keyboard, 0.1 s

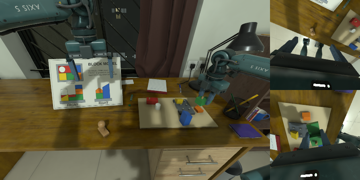R 344 331 409, 1 100 0, 34 0 -94, 35. L -149 173 353, 0 100 0, 98 0 22, 110. Base. Camera 1209, 0 56 83, 100 0 0

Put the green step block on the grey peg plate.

R> a5 r4 w5 q6 x9
